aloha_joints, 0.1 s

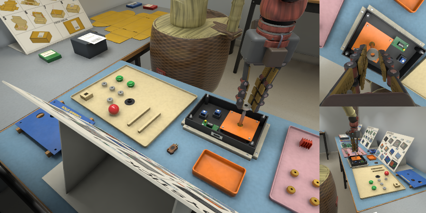R joints -57 12 32 93 0 43 11, 328 463 117, 0 -1 -100, 73 -69 0, 23. Torso joints 247. Camera 764 599 457, -51 -55 -66, -72 69 -1
[-1.000, 0.207, 0.555, 1.623, -0.005, 0.754, 0.189, 0.17, 0.247]

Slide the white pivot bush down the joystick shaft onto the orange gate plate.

[-1.000, 0.221, 0.563, 1.616, 0.004, 0.739, 0.170, 0.12, 0.247]
